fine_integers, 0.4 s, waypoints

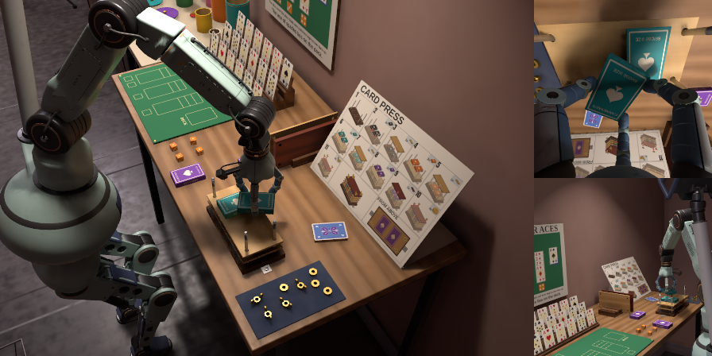R 354 -334 119, 0 0 -100, 53 85 1, 69, tips 0 -49 147, 34 20 146, -34 21 146. Base. Camera -28 -1146 1079, 32 63 -71, 89 -45 0
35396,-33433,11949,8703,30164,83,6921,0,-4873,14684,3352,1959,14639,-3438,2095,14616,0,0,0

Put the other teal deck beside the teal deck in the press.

31787,-36019,11960,1056,31418,58,5398,0,-3570,14496,3343,1245,14528,-3342,1198,14516,13,-5,0
